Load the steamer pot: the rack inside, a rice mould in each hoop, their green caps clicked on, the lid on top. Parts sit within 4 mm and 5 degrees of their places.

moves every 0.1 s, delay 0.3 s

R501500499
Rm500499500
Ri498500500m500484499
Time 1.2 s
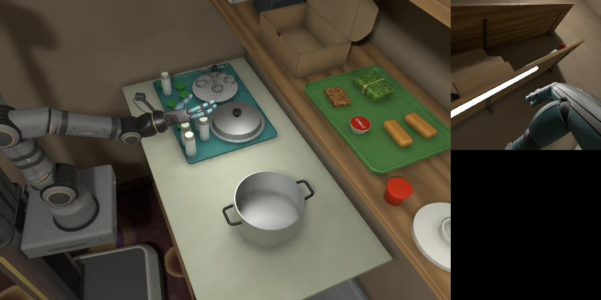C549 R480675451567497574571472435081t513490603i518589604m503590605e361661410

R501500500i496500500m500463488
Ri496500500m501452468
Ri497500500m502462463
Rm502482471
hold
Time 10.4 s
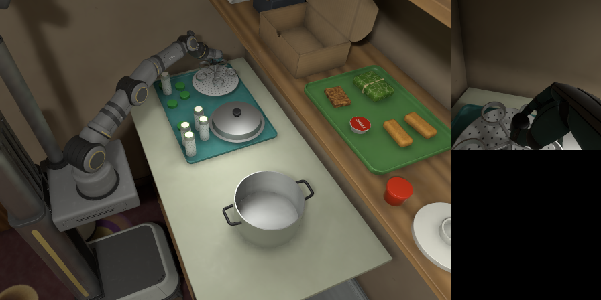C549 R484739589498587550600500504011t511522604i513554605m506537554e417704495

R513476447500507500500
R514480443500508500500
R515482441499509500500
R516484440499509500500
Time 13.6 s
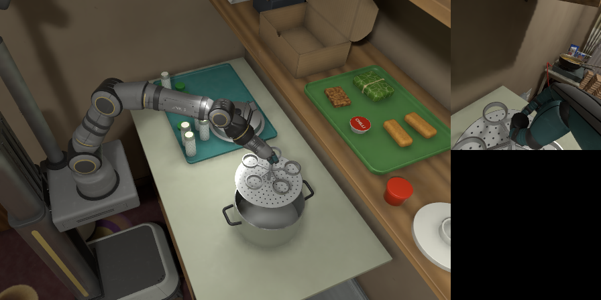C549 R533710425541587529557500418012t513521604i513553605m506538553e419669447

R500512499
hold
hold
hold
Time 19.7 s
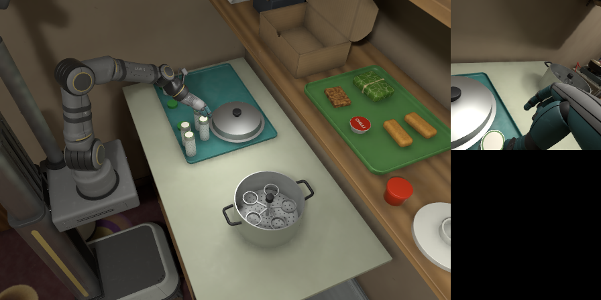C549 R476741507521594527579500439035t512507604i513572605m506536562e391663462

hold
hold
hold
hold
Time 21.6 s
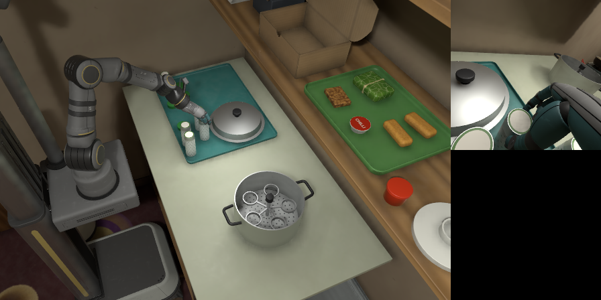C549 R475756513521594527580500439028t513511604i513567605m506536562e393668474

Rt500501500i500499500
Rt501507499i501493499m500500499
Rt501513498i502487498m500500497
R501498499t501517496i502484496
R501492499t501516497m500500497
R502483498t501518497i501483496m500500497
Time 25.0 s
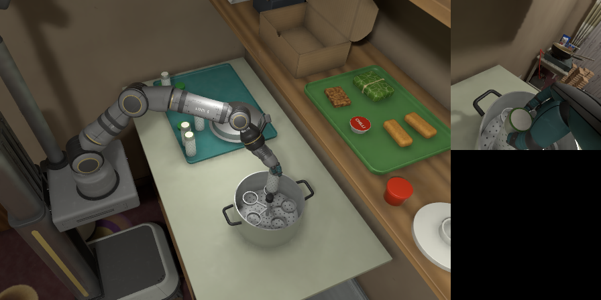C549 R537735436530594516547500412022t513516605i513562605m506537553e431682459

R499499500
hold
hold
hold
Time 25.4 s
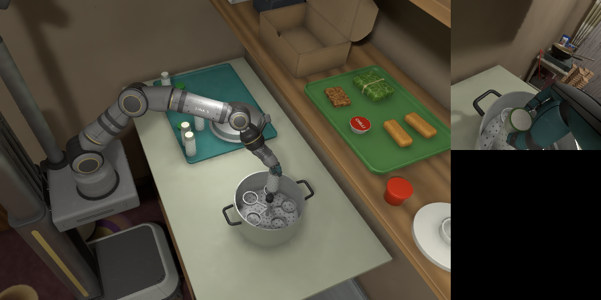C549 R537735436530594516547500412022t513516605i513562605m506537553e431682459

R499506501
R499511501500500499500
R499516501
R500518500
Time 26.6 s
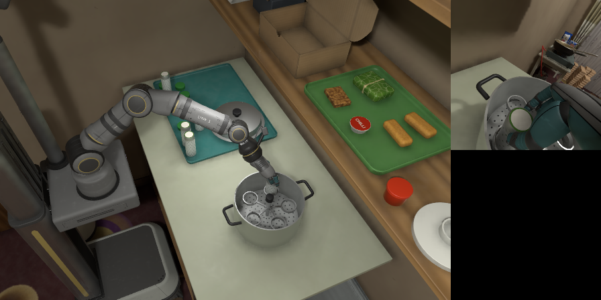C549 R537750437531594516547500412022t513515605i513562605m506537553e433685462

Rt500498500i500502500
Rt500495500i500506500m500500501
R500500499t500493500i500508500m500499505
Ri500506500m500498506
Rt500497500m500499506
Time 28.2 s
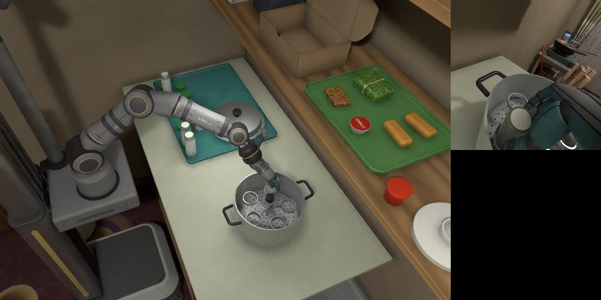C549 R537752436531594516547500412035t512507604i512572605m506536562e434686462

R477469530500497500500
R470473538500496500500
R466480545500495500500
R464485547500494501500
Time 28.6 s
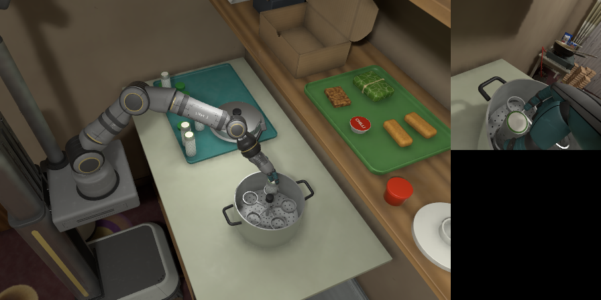C549 R535744439531594517547500412035t512507604i512572605m506536562e430682463

R463489549500493501500
R463491549500492501500
R463494549500492501500
R463495548500492501500
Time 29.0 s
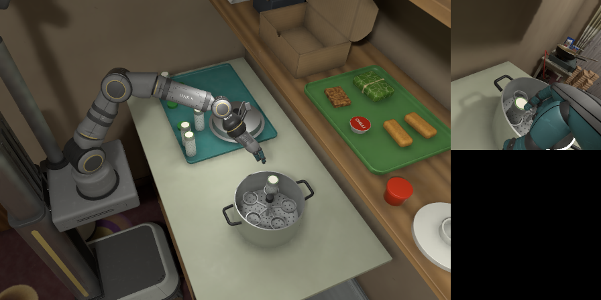C549 R523736454530594518552500415035t512507604i512572605m506536562e417673467

R463497548500492501500
R464498549500492500500
R464499549500491500500
R463500549500491501500
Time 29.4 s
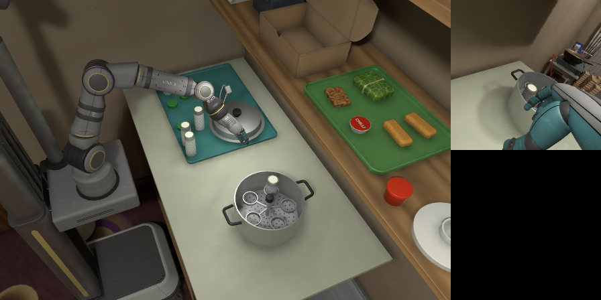C549 R509733472528594521561500421035t512507604i512572605m506536562e404667467

R463501549500492501500
R463503549500492501500
R464506549500493501500
R464508548500493501500
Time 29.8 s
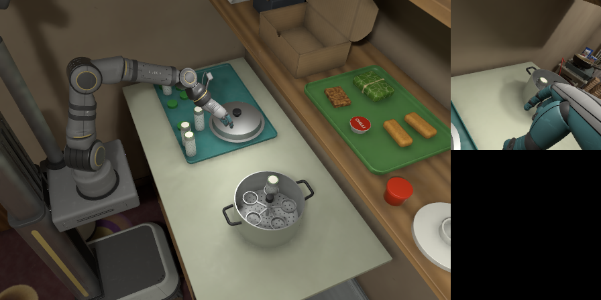C549 R495733490525594524569500428035t512507604i512572605m506536562e395664465

R464512547500494500500
R466517545501494500500
R471524538
R478529530500497501500
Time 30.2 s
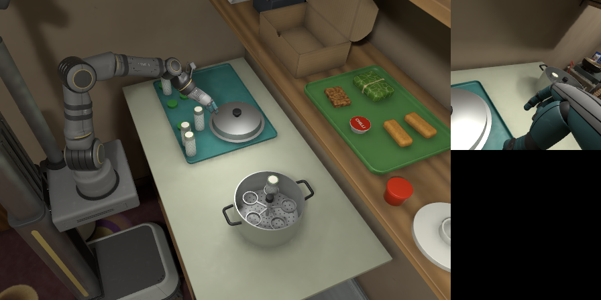C549 R481735508522594525575500434035t512507604i512572605m506536562e391664466

R487528518
R494523508
R499513502
R500506499
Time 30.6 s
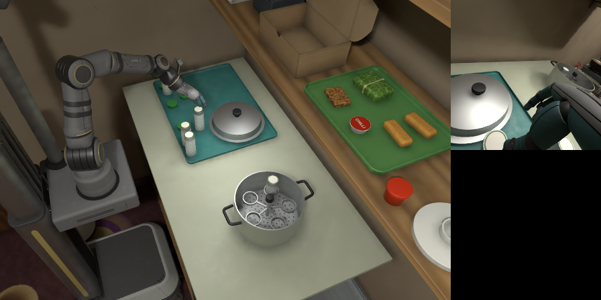C549 R469743523521594527579500439035t512507604i512572605m506536562e387667473

hold
hold
hold
hold
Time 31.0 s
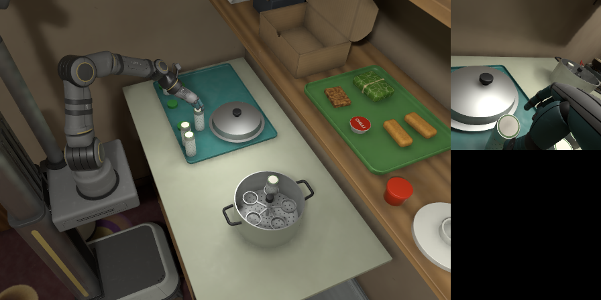C549 R467749525521594527579500439035t512507604i512572605m506536562e387669476

hold
R501499500
R502499500
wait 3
R501505500
R503512501501499499500
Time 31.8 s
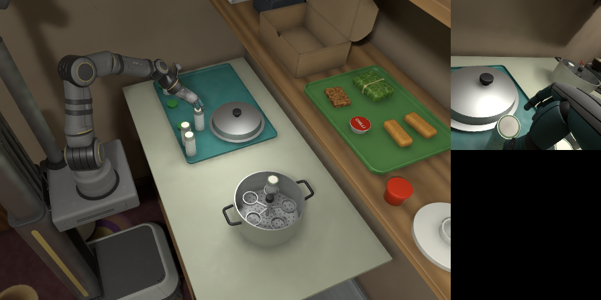C549 R467749525520594527579500439035t512507604i512572605m506536562e387669477

R504518503
R505519504t500503500i500497500
R504514503t500505500i500495500
R503508501
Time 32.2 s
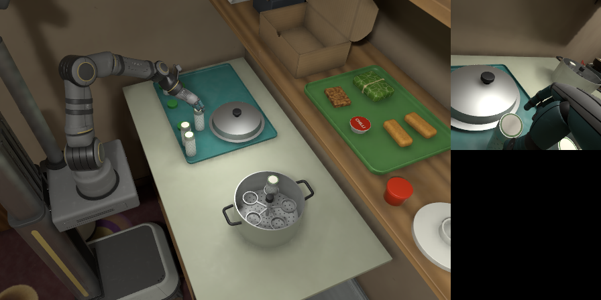C549 R468751525521594527580500440035t512507604i512572605m506536562e387670478

R501503500t500505500i500495500
Rt500504500i500495500
Rt500504500i500495500
Rt500504500i500495500
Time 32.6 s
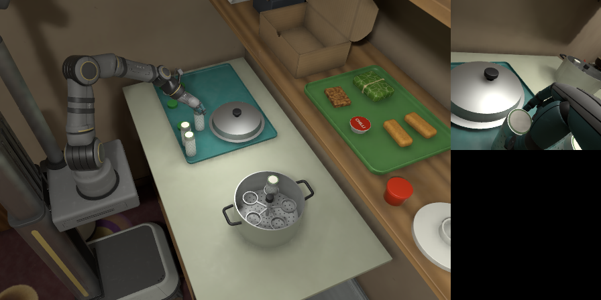C549 R469756527521594528580500440029t512510604i512568605m506536562e387672482

Rt500499500i500495500
Rt500505499i501494499
Rt501512498i502489498m500500498
R501498499t501518496i502485496m500500497
R501492499
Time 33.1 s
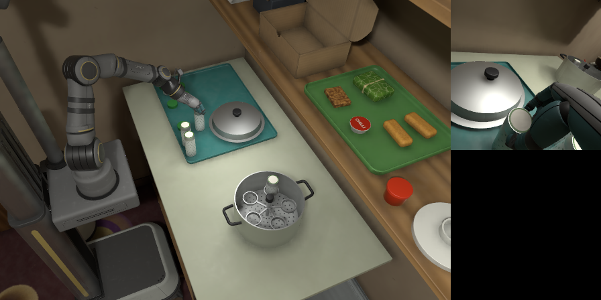C549 R469756527521594528580500440024t513513605i512563606m506536562e387673482

R502483497t502518497i502483496m500500497
R505472489500501500500m500500497
R510464479500502500500
R516461466500504500500m500500497
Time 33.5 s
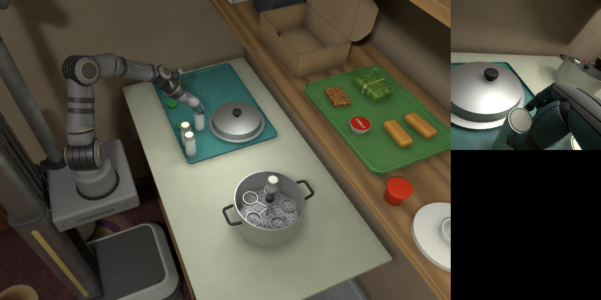C549 R469755527521594528580500440022t512515604i513561605m506536560e388672481

R521463457500505500500
R524467450500507500500
R526472446500508500500m500500498
R527476445500509500500
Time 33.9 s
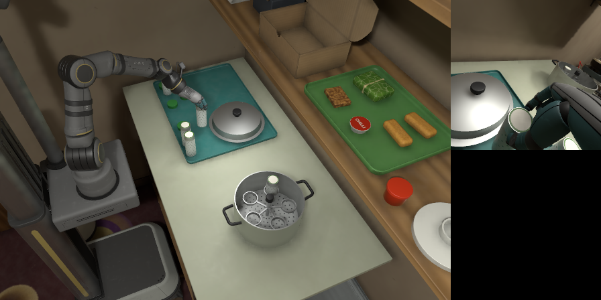C549 R473743518522594527578500438022t513515604i513561605m506536556e388667473

R527479444500509500500
R527481443499510500500
R527482443499510500500m500501499
R527483444500511500500
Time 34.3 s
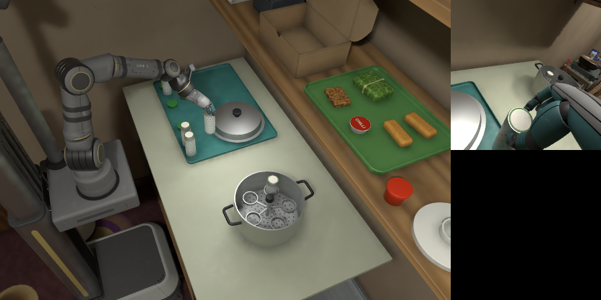C549 R483733500524594525572500430022t513515604i513561605m506536554e391663462

R527484443500511500500
R528485443500511500500
R528485443500511500500
R528486443500510500500
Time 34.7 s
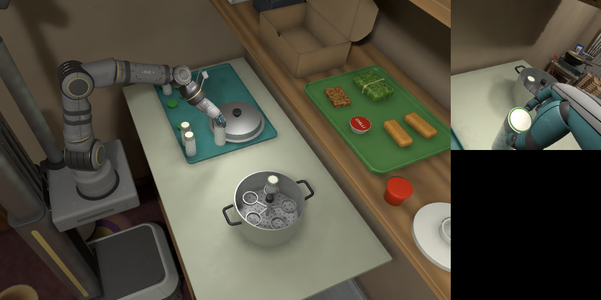C549 R493726479527594522562500421022t513515604i513561605m506537553e393661456

R528486442500510500500
R528490442500509500500
R528494443499509499500
R526505445499508499500
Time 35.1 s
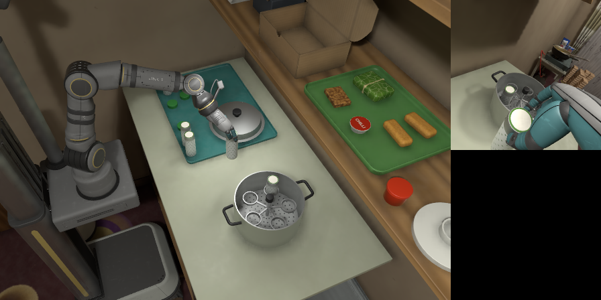C549 R503721458529594518551501414022t513515604i513561605m506537553e397662457

R524515449500506499500
R519527460500504500500
R514534472500503500500
R507533486
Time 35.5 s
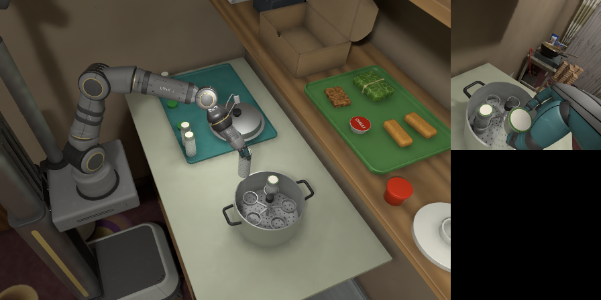C549 R514721438531594514541500409022t513515604i513561605m506537553e407666460

R503527494
R500515498
hold
hold
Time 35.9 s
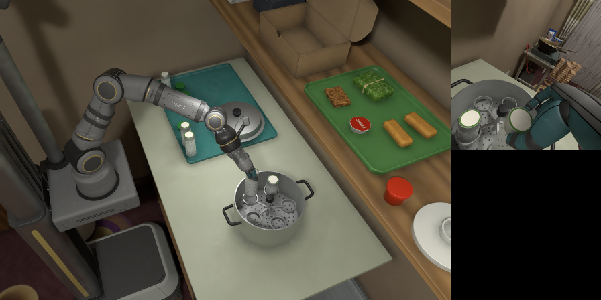C549 R519732428532594513538500408022t513515604i513561605m506537553e416670461

hold
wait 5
R499505501
R499511501
R499516501
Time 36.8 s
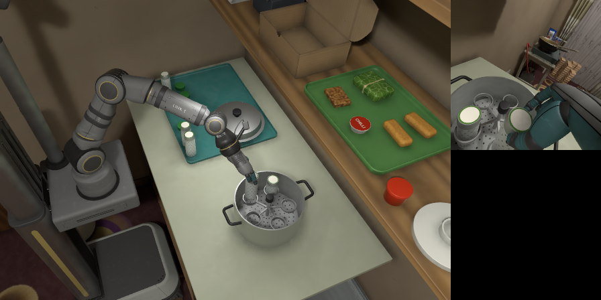C549 R518735428532594513538500408022t513515604i513561605m506537553e417671461

R500518500
R500523499
R500527499
R500528500
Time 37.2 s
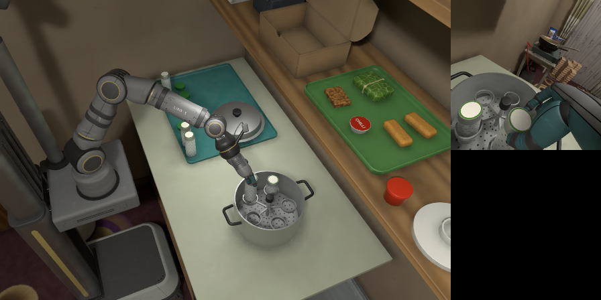C549 R518739428532594513538500408022t513515604i513561605m506537553e418672462

R500524500t502513498i501487497
R500516500t501504499i500496499
R500508499t500499500i500501500
R500502500t500499500
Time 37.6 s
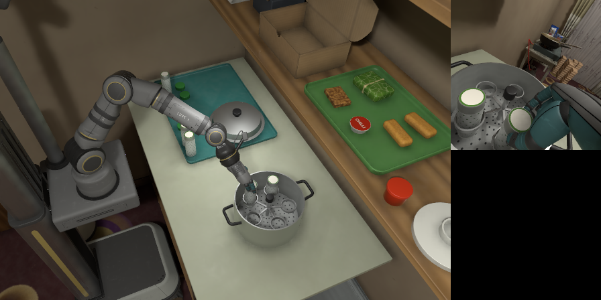C549 R518749428532594513538500408022t513515604i513561605m506537553e421675464

Rt500498500i501502500
Rt500498500i501502500
Rt500495500i500506500m500500501
Rt500494500i500508500m500499505
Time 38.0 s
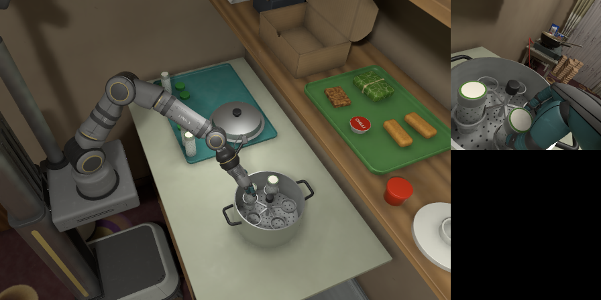C549 R518752428532594513538500408025t513513604i513563605m506537553e422676465

Rm500500505
Rm500500505
R500499499t500499500m500500505
R500492500
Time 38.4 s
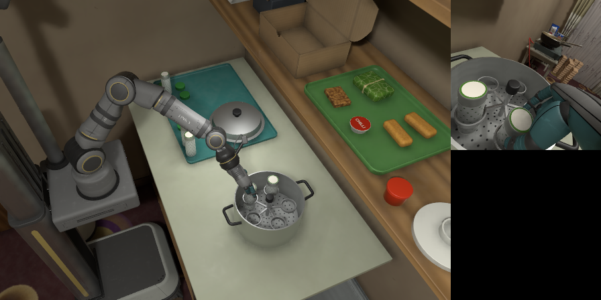C549 R518752429532594513538500408033t513508604i513570605m506537556e422676465

R499484502
R494473511500498500500
R487468522500497500500m500500501
R478469536500494500500
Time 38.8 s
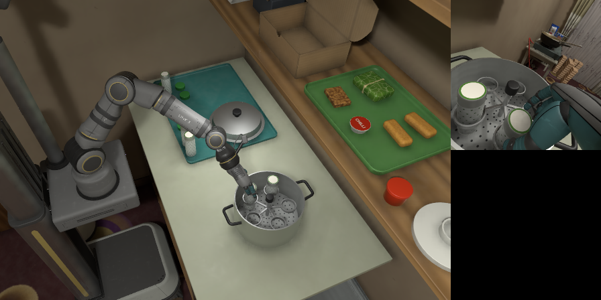C549 R518751428532594513538500408035t513506604i513572605m506536561e422676465

R471474545499492501500
R467481551499490502500
R464487552499488502500
R462491552499487502500
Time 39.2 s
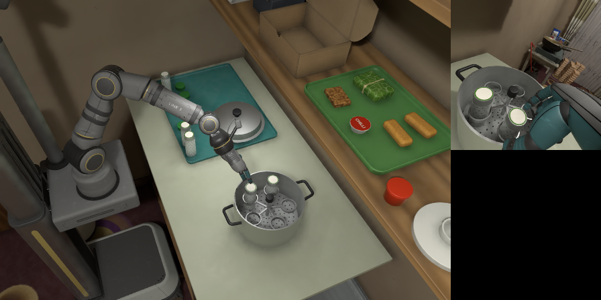C549 R512740437531594515543500410035t513506604i513572605m506536562e414670465

R460494550499486502500
R460497547499486502500
R461501542499487503500e494491432
R460503541499487503500e508498426
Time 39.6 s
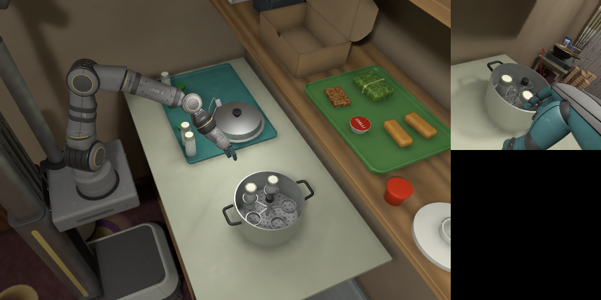C549 R500735454528594517554499416035t513506604i513572605m506536562e398664462

R458503541499487502500e511503438
R455504542499488500500e505504463
R452510541499489501500e502502483
R456518537499491501500
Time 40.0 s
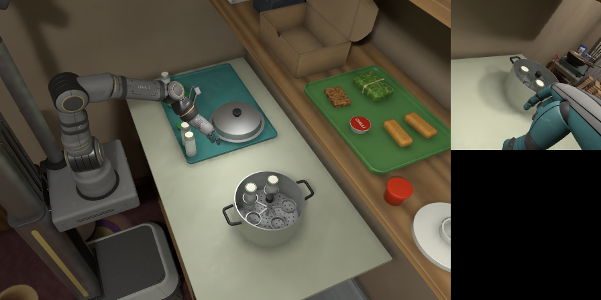C549 R483735472521596520569500427035t513506604i513572605m506536562e394660441

R463527530500493502500
R475530520500495501500
R486528510
R495519503
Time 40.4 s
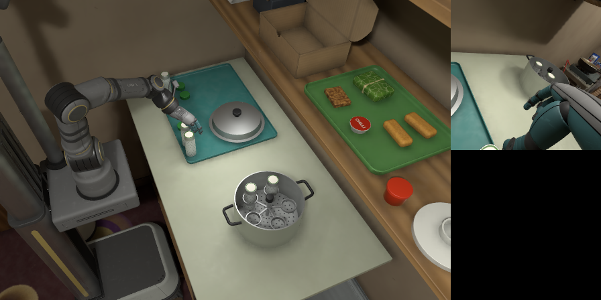C549 R468738485519596522577499436035t513506604i513572605m506536562e395661432

hold
hold
hold
R502506502500500501500
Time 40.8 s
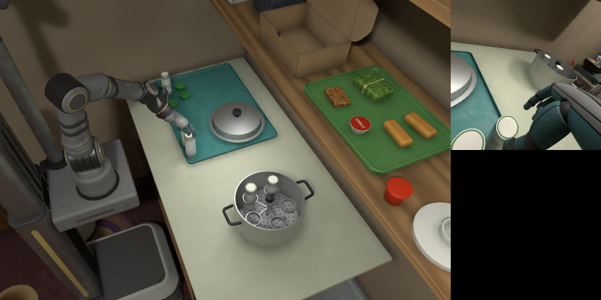C549 R461749490517596522580499440035t513506604i513572605m506536562e393660440

R503512503
R505517504
R505518504t500503500i500497500
R504514503t500505500i500495500
R502509502
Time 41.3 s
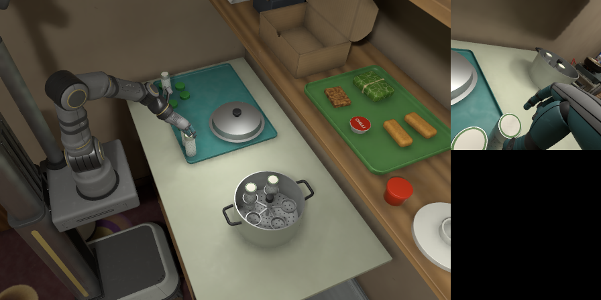C549 R461751490517596522580500440035t513506604i513572605m506536562e392660445

Rt500505500i500495500
Rt500504500i500495500
Ri499495500
Rt499504500i499495500
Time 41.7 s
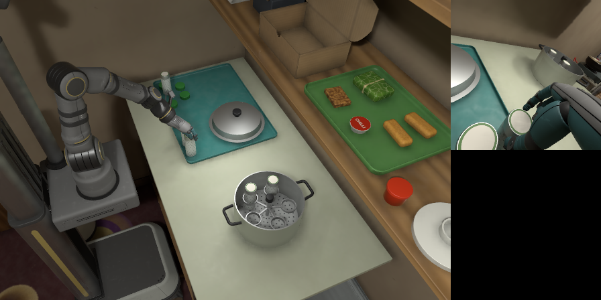C549 R462756492517596522580500440030t513510604i513568605m506536562e389660454

Rt500499500i500495500
Rt500503500i501497500
Rt500510498i501491498m500500498
R501499499t501517497i501486497m500500497
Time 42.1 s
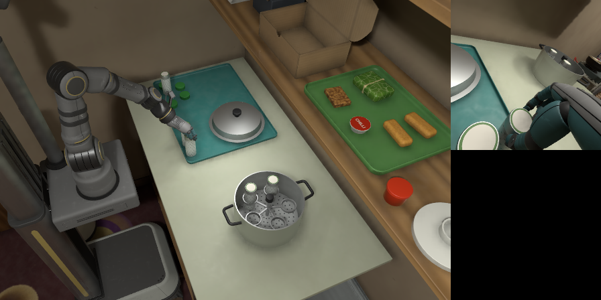C549 R462756492517596522580500440025t513513605i513563605m506536562e389661455

R501493499t501518497i501485496
R503485497t502518497i502483496m500500497
R508475492500501500500m500500497
R515468484500502500500
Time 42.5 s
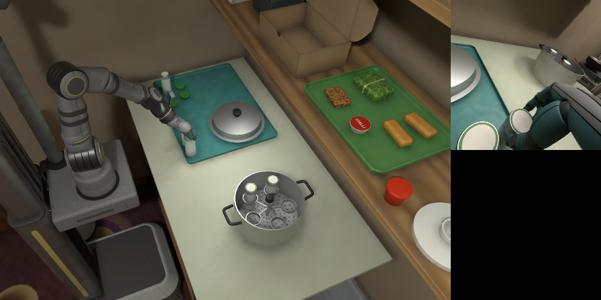C549 R462756492517596522580500440023t513514604i513562605m506537561e389661455

R524465473500504500500m500500497e513501456
R531466465500505500500e511503460
R535469460500507500500e508504470
R537472458500508500500m500500498e504503482
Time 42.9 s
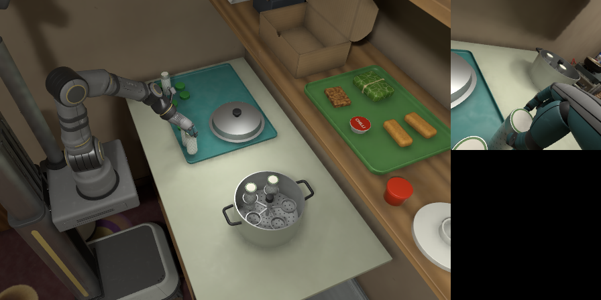C549 R465749489517596522579500439022t513515605i513561605m506537557e392660445

R537475457500509500500e502502491
R537477456500509500500e502501499
R536478455500510500500t501517496m500501498e502500505
R535478454500510499500e504500508
